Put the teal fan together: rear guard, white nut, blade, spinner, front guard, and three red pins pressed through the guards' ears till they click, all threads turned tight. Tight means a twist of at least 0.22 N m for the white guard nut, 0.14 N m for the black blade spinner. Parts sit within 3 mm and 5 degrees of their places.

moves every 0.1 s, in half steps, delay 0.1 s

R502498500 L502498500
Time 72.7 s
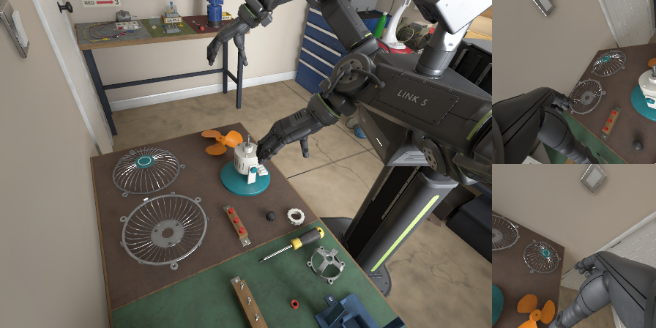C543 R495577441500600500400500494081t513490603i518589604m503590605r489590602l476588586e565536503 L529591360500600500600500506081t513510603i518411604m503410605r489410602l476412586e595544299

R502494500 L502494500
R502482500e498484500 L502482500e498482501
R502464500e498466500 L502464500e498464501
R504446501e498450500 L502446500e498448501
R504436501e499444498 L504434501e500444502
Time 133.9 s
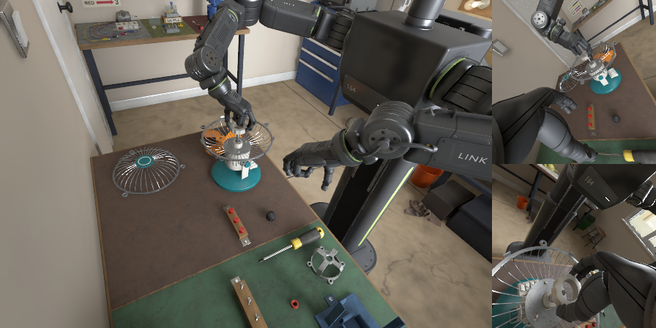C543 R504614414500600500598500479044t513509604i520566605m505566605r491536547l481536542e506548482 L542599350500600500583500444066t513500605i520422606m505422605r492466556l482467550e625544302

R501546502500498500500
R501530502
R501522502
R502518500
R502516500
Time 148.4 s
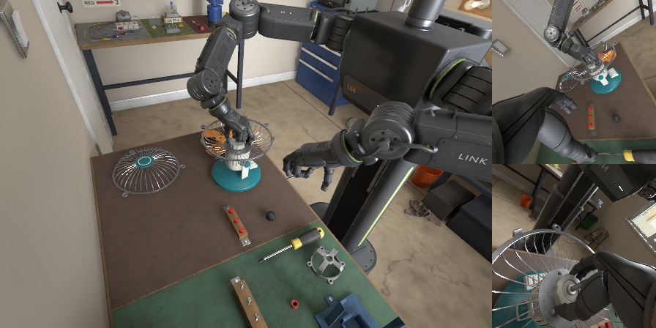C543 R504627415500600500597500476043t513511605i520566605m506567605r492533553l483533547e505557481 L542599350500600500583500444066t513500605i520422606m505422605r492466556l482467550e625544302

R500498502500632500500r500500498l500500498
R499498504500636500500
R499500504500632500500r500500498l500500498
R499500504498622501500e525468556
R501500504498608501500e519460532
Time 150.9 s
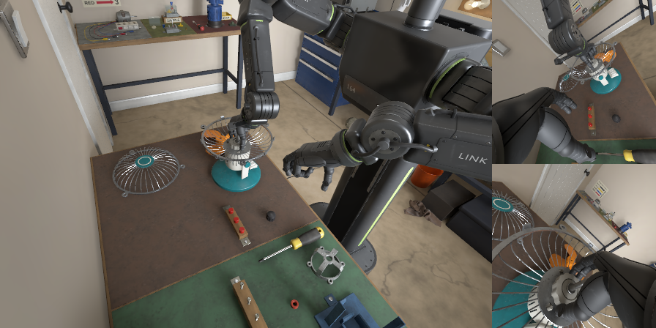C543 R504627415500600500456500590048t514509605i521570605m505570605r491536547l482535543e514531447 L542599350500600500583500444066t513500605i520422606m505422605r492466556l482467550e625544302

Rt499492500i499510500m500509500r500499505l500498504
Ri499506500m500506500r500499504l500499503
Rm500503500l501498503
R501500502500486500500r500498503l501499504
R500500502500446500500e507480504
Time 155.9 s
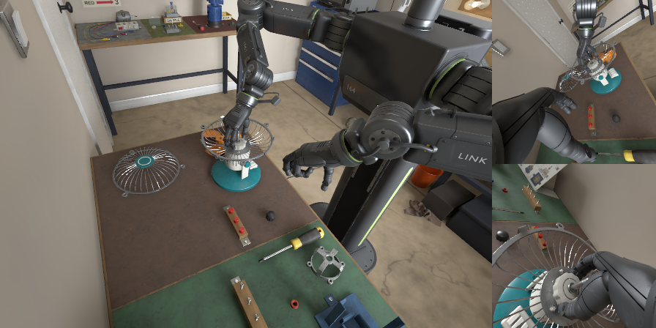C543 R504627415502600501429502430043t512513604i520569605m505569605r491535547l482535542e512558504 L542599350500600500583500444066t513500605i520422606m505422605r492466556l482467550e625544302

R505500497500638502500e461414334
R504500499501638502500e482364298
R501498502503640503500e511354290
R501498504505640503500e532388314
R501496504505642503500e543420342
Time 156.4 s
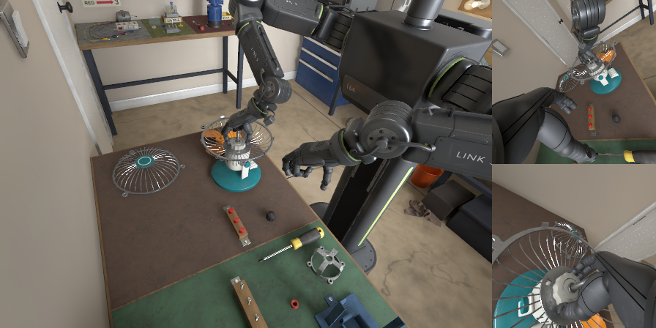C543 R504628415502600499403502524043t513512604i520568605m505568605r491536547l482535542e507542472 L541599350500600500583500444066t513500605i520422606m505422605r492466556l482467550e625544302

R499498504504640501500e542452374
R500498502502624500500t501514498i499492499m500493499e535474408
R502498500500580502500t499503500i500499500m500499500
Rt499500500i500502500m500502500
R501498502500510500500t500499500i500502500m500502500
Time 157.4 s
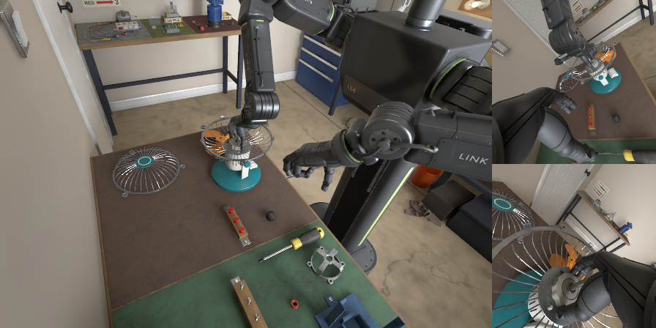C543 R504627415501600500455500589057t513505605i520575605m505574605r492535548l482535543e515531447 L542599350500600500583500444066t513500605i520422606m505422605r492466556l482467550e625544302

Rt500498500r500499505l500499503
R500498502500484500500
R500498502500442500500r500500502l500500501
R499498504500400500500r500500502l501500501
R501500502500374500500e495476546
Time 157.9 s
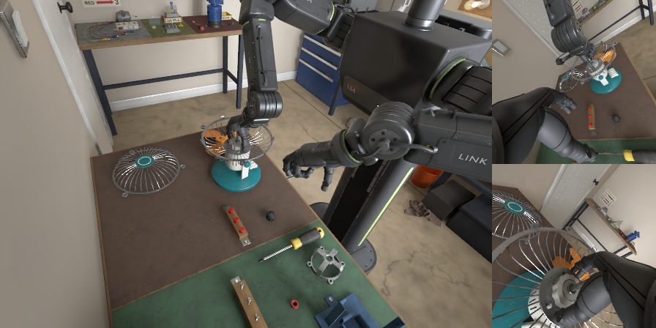C543 R504627415501600500440500580064t513501605i520578605m505577605r492534553l482533547e515530447 L542599350500600500583500444066t513500605i520422606m505422605r492466556l482467550e625544302

R503498503500366500500r500500502l500500501e487484567
R505500503498364500500l500500501e473512607
R503500503498364500500l500500501e463542648
R503500503498364500500l500500501e468570680
R501498502498364501500l500500501e484584690
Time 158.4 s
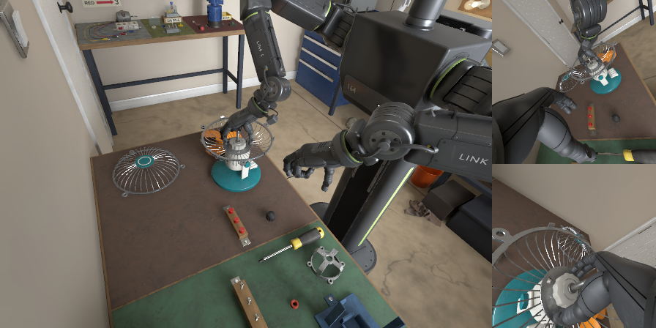C543 R504627415501600501400501493064t513501605i520578605m505577605r492534555l482533549e511529464 L542599350500600500583500444066t513500605i520422606m505422605r492466556l482467550e625544302

R501498504496364501500e505586679
R499498506498366501500e520572653
R499500506498370500500e523544607
R500500502496378499500e517494541
R498496500494400499500e508456492
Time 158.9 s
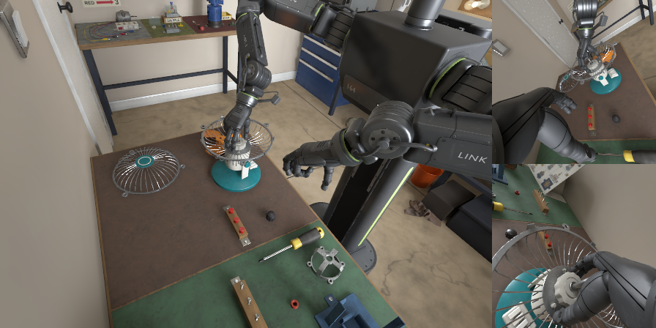C543 R505628416501600503452503412064t513501605i520578605m505577605r492534555l482533549e511544498 L542599351500600500583500444066t513500605i520422606m505422605r492466556l482467550e625544302

R494494499494422500500e502454474
R492494498496440501500e498496491
R497496497498444501500e495550519
R500498500500434500500
R501500504500408500500
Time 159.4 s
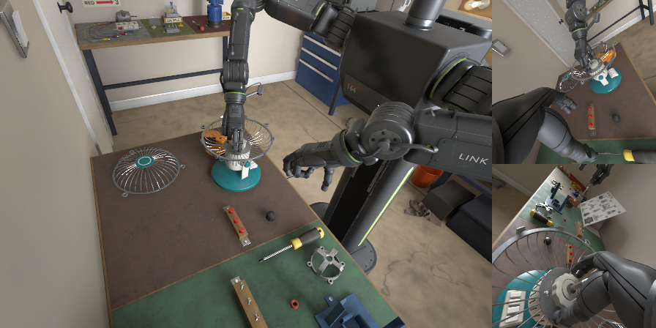C543 R504627415500600501505501400064t513501605i520578605m505577605r492534555l482533549e512541499 L542599350500600500583500444066t513500605i520422606m505422605r492466556l482467550e625544302

R501498504499384498500
R504498501497368497500
R504496499497362497500m501500500e471540417
R504498499496362499500e472520398
R502496499498378500500t500504500i500494500m500495500e478500398
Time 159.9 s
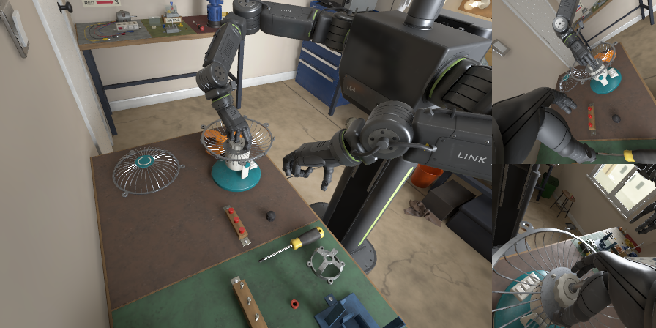C543 R504627415500600500580500440064t513501605i520578605m505578605r492534555l482533549e508557494 L541599350500600500583500444066t513500605i520422606m505422605r492466556l482467550e625544302

R502498499500418500500t500509500i500489500m500490500
R502498500502456500500t500511500i500487500m500488500
Rt499510500i500494500m500495500
Rt499498500m500495500
Rt500505500i499497500m500497500
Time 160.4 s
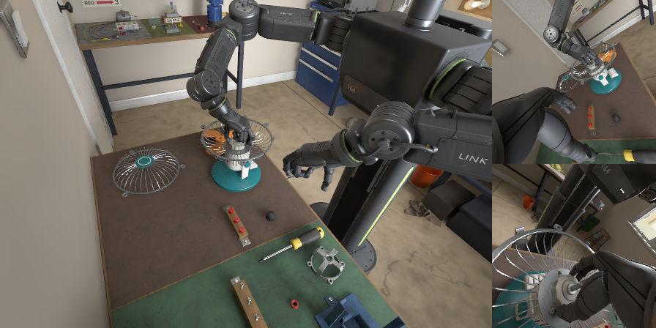C543 R504627415501600500599499483046t513509605i520568605m505568605r492534555l482533549e505558480 L542599350500600500583500444066t513500605i520422606m505422605r492466556l482467550e625544302

Rt501514498i499492499m500493498r500500498l501500499
Rt502523496i499488499m500490498l501500498
Rm500490497r500500497
Rt502523495i499486498m500488497l500500498
R501500502500516500500r500500498l500500498e502492509
R501500502500554502500r500500498
R501498502500594502500
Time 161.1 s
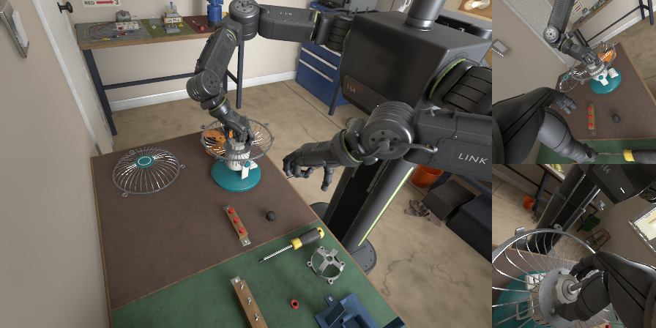C543 R504627415501600500598500482043t512511604i520566605m505567605r492533552l482533547e505557480 L542599350500600500583500444066t513500605i520422606m505422605r492466556l482467550e625544302

R501498504500618502500r500500498l500501498e521482590
R501498504500626500500
R501500504498628500500
R501500504498624500500t504522496r500501498l500501498e527478566
R501498504498612501500e522470545
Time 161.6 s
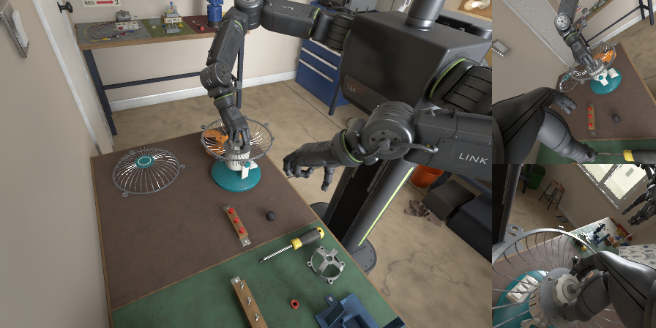C543 R504627415500600501556501417043t512511604i520567605m505567605r492533550l482534544e509553497 L542599350500600500583500444066t513500605i520422606m505422605r492466556l482467550e625544302

R501498502498600500500e516476529
R503500503498594500500e512506528
R505500503500596500500m499487497r500501499e509544529
R503500503500602500500
R501498502500612502500
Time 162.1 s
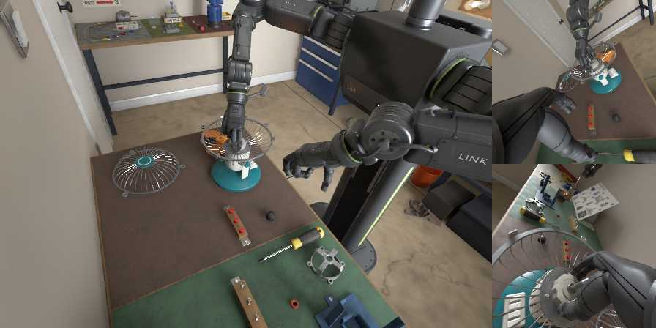C543 R504627415501600501483502401043t512511604i520567605m505567605r492534548l482535543e513552505 L541599350500600500583500444066t513500605i520422606m505422605r492466556l482467550e625544302

R501498502499620504500
R501498502499626504500e471526435
R501498502500630502500e461494402 Le496500501
R504498499500628500500e461442360
R504498499502628500500e473382320
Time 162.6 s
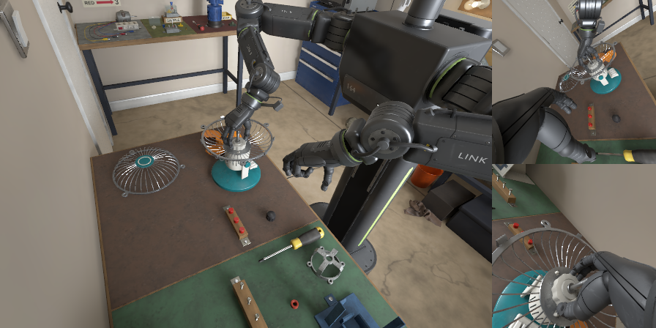C543 R504627415502600500414501450043t514511604i520567605m504567605r492535547l482535543e510560498 L541599350500600500583500444066t513500605i520422606m505422605r492466556l482467550e625544302

R501498502503628503500e497358304
R501496504505624503500e518378319
R501496504503588505500e522428378
R501496502503548503500t506522496m500487497r499501500
hold
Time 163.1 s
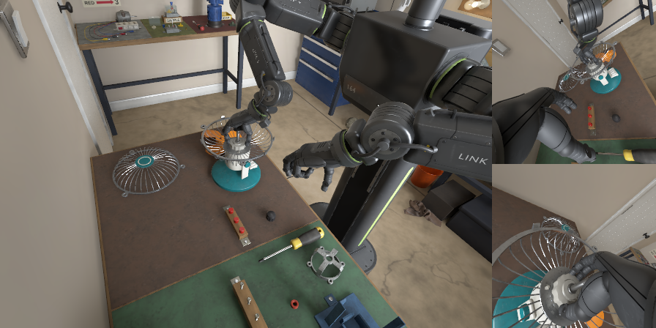C543 R504627415500600500406501534043t509512604i522567605m505568605r492535547l482535543e508537464 L542599350500600500583500444066t513500605i520422606m505422605r492466556l482467550e625544302

Rt512522496
hold
hold
Rt506512499i498493499m500493499
Rt499500500i500499500m500499500
Rt500499500i500501500m500501500
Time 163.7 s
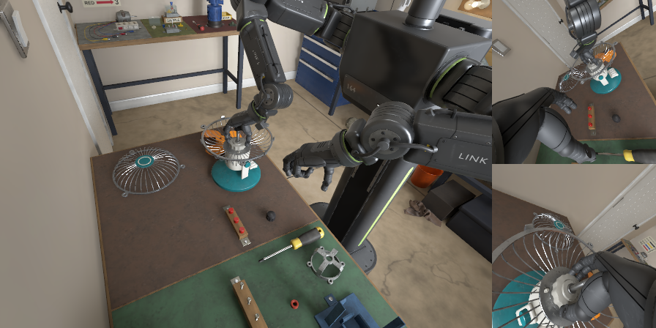C543 R504627415500600500408500540044t509511604i522566605m506567605r491536547l482535543e509536461 L542599350500600500583500444066t513500605i520422606m505422605r492466556l482467550e625544302

Rt500499500i500502500m500502500
Rt500498500i500502500m500502500
R501498502t500498500i500502500m500502500
Rt502493500i499508500m500507500r500500501l500499503
Rt503492500i498509500m500508500r500498505
Rt504494500r500499504l501498505
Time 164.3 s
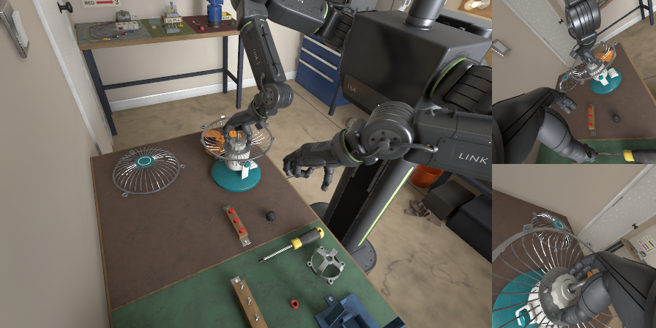C543 R504627415500600501409500541056t509505604i522573606m506574606r491536548l482535544e509536461 L542599350500600500583500444066t513500605i520422606m505422605r492466556l482467550e625544302

Rl500500503
R501484502t502505500i499494500m499495500r500499505l501499504e506482500
R501454502i499490500m499490500e521444497
R498418508498492500500t501506500i499496500m500495500e540406512
R493388519498476500500t500505500i500496500m500495500e549392553
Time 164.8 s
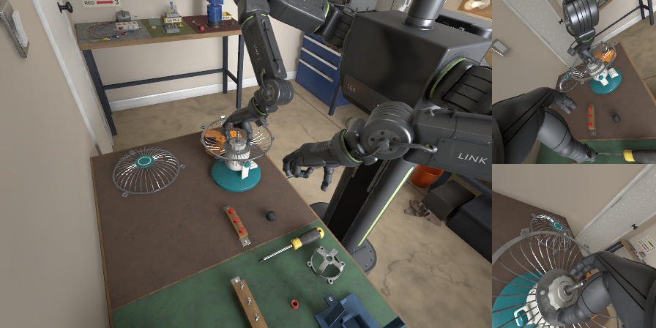C543 R504623415500600500409500541053t512505604i520571605m505571606r491533555l482533550e510533461 L541599350500600500583500444066t513500605i520422606m505422605r492466556l482467550e625544302

R482394549500452500500t500505500i500497500e540420619
R461426589500428500500t500505500m500496499r500501499e529474689
R445464620500410498500t500502500m500499500r500501500e527548754
R438488635500400498500t500506500i500497500m500497500e550620787
R443506638500398500500t500500501i500500499m500501500e584680774
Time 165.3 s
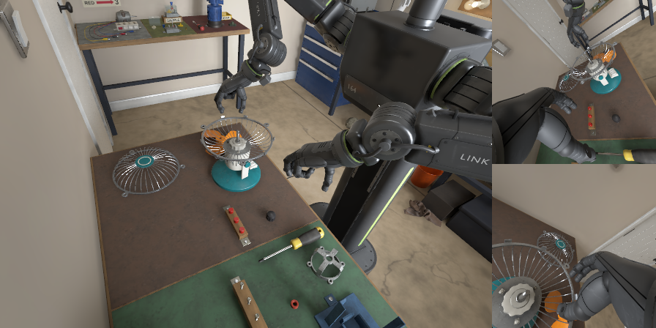C543 R497606430502600500400502497044t513511604i520567605m505567605r491534555l482533550e518521490 L542599350500600500583500444066t513500605i520422606m505422605r492466556l482467550e625544302

R456520635500398502500t500499500i500501500e619716736
R471548618499400504500m500501500e620696662
R478588589499406504500
R485620554499422504500
R491636527499448504500e495522497 Le499500498
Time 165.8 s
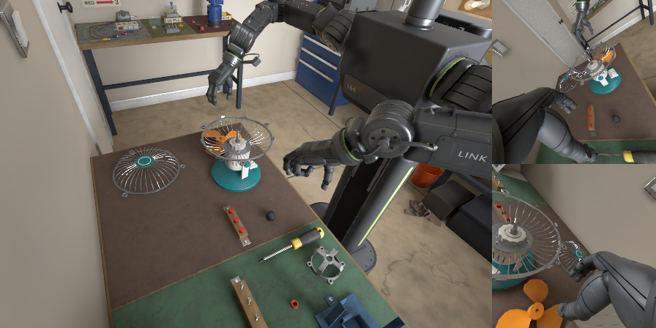C543 R489616454502600500428501431044t512511604i520568605m505568605r491534556l482533550e539558535 L542599351500600500583500444066t513500605i520422606m505422605r492466556l482467550e625544302

R497630512501472502500e474508479
R503610505501488502500e468512478 Le500504498
R504578499e473512477
R506544500e484510488
hold
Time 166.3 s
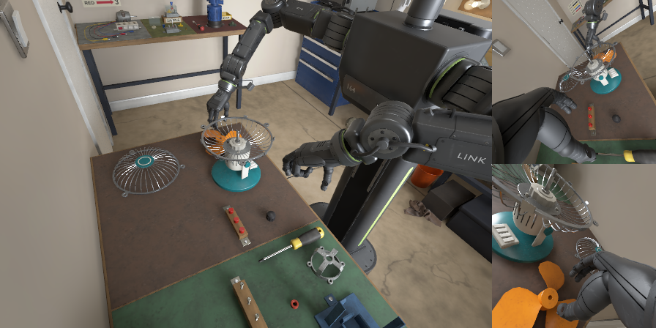C543 R487640456500600500441501419044t512511604i520568605m505567605r491534556l482533550e535562533 L541599350500600500583500444066t513500605i520422606m505422605r492466556l482467550e625544302

hold
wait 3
R500498498
hold
hold
R502498499
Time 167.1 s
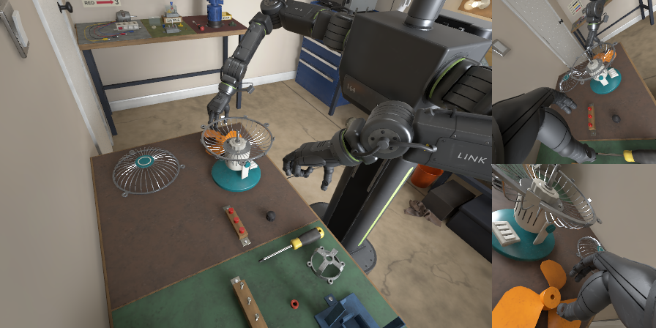C543 R488641456500600500441500419044t512511604i520568605m505567605r491534556l482533550e534562532 L541599350500600500583500444066t513500605i520422606m505422605r492466556l482467550e625544302

hold
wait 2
R502524500
R502550500
R502568500
R502570500498500500500
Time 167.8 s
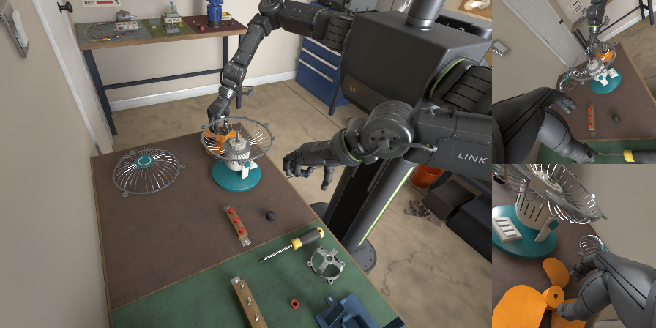C543 R488646456500600500441500419044t512511604i520568605m505567605r491534556l482533550e533563531 L542599350500600500583500444066t513500605i520422606m505422605r492466556l482467550e625544302

R504558501
R504542499t500503500i500497500m500497500
R504522499t500505500i500492500m500495500
Rt500505500i500495500m500495500
Rt500505500i500494500m500495500
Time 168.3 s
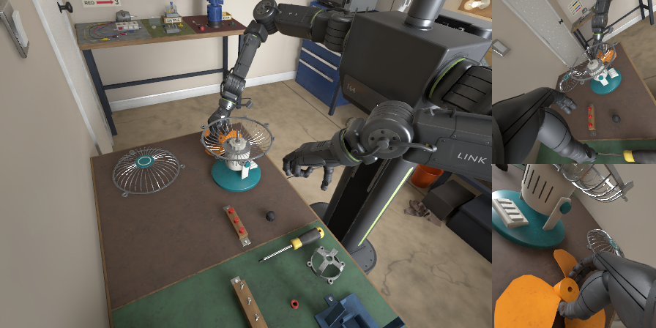C543 R488656456501600499441500419037t512514604i520564606m505564605r491534556l482533550e529566527 L541599350500600500583500444066t513500605i520422606m505422605r492466556l482467550e625544302

Rt500499500i500494500m500495500
Rt500502500i500497500m500499500
Rt501507499i499496499m500498499r500500498l500500499
Rt501513498i499495498m500497498l500500498
R501498502r500500497l501500498
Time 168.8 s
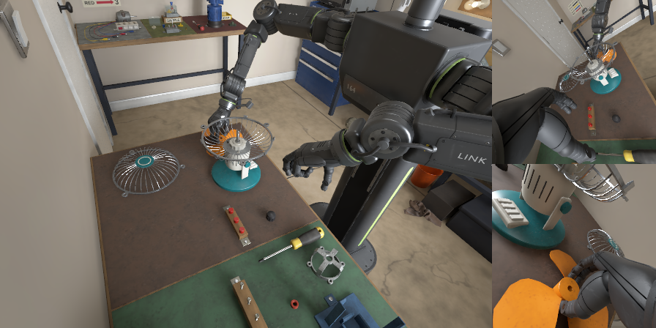C543 R488657456501600499441500419032t513516604i520561605m505560605r491534555l482533549e529566527 L542599350500600500583500444066t513500605i520422606m505422605r492466556l482467550e625544302

R502488500t501512498i500493499m500494499l501500498
R500476502t501511498m500494499r500500498l501500498
R498454508r500500498l500500498e524494520
R493436519r500500498l500500498
R485412544
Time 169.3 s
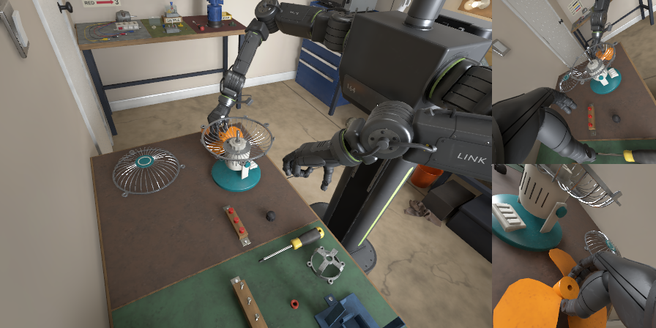C543 R487652457500600499441500419029t512517604i520560605m505559605r492534551l482533546e530565528 L541599350500600500583500444066t513500605i520422606m505422605r492466556l482467550e625544302

R476394564r500500498l500501498
R478374565500500500500
R484360549
R494348525r500501498l500501499
R502346500
